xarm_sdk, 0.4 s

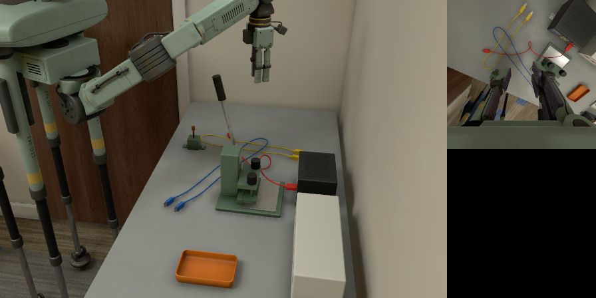R 686 287 322, 0 0 -100, 77 -64 0, 40. Base. Camera 1229 -863 815, -43 74 -51, 87 50 -1
arm.set_servo_cartesian([686.5, 287.2, 322.1, -179.9, -0.1, 50.2])
arm.set_gripper_position(286)
base.move(0.0, 0.0, 0.0)

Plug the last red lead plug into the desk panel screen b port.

arm.set_servo_cartesian([684.4, 288.1, 323.7, -180.0, -0.2, 50.4])
base.move(-61.9, 27.9, 0.0)
